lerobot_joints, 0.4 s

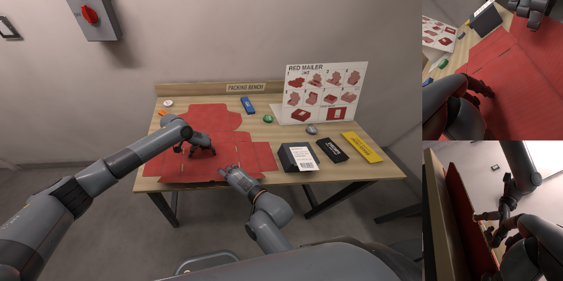R joints -40 19 -28 132 3 -13 -30, 410 -140 48, 69 0 -72, 56 63 53, 24, tips 19 18 108, 26 73 109, 6 44 75, -13 40 67. L joints 48 27 -57 84 73 -58 -34, 553 -49 17, 1 2 -100, -6 100 2, 69, tips 17 13 122, 29 -102 124, 6 -44 75, -13 -40 67. Torso joints 668. Base. Head -10 50. Camera 123 -13 619, 64 -11 -76, -17 -98 0
{"right_j1.pos": -40.3, "right_j2.pos": 19.4, "right_j3.pos": -27.8, "right_j4.pos": 131.8, "right_j5.pos": 3.0, "right_j6.pos": -12.6, "right_j7.pos": -30.0, "right_grip.pos": 25, "right_thumb_x.pos": 19.5, "right_thumb_y.pos": 17.8, "right_thumb_z.pos": 108.1, "right_index_x.pos": 26.4, "right_index_y.pos": 73.4, "right_index_z.pos": 108.7, "right_middle_x.pos": 5.6, "right_middle_y.pos": 43.6, "right_middle_z.pos": 75.1, "right_ring_x.pos": -13.1, "right_ring_y.pos": 40.2, "right_ring_z.pos": 66.8, "left_j1.pos": 48.1, "left_j2.pos": 26.8, "left_j3.pos": -57.3, "left_j4.pos": 84.5, "left_j5.pos": 73.2, "left_j6.pos": -58.4, "left_j7.pos": -34.3, "left_grip.pos": 72, "left_thumb_x.pos": 16.7, "left_thumb_y.pos": 13.0, "left_thumb_z.pos": 121.7, "left_index_x.pos": 28.6, "left_index_y.pos": -101.8, "left_index_z.pos": 124.2, "left_middle_x.pos": 5.6, "left_middle_y.pos": -43.8, "left_middle_z.pos": 75.0, "left_ring_x.pos": -13.1, "left_ring_y.pos": -40.1, "left_ring_z.pos": 67.3, "t1.pos": 667.8, "forward.pos": 0.0, "left.pos": 0.0, "turn_left.pos": 0.0, "pan.pos": -10.0, "tilt.pos": 49.9}

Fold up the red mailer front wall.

{"right_j1.pos": -24.3, "right_j2.pos": 19.8, "right_j3.pos": -22.6, "right_j4.pos": 133.6, "right_j5.pos": 11.6, "right_j6.pos": -40.9, "right_j7.pos": -21.3, "right_grip.pos": 23, "right_thumb_x.pos": 16.0, "right_thumb_y.pos": 19.8, "right_thumb_z.pos": 107.1, "right_index_x.pos": 26.4, "right_index_y.pos": 73.4, "right_index_z.pos": 108.7, "right_middle_x.pos": 5.6, "right_middle_y.pos": 43.7, "right_middle_z.pos": 75.3, "right_ring_x.pos": -13.1, "right_ring_y.pos": 40.0, "right_ring_z.pos": 67.2, "left_j1.pos": 48.6, "left_j2.pos": 26.1, "left_j3.pos": -58.7, "left_j4.pos": 83.1, "left_j5.pos": 71.9, "left_j6.pos": -59.2, "left_j7.pos": -33.7, "left_grip.pos": 57, "left_thumb_x.pos": 16.7, "left_thumb_y.pos": 12.7, "left_thumb_z.pos": 121.5, "left_index_x.pos": 27.7, "left_index_y.pos": -90.5, "left_index_z.pos": 126.9, "left_middle_x.pos": 5.6, "left_middle_y.pos": -44.5, "left_middle_z.pos": 75.1, "left_ring_x.pos": -13.1, "left_ring_y.pos": -40.1, "left_ring_z.pos": 67.5, "t1.pos": 667.6, "forward.pos": 0.1, "left.pos": 0.0, "turn_left.pos": 0.0, "pan.pos": -9.9, "tilt.pos": 49.9}
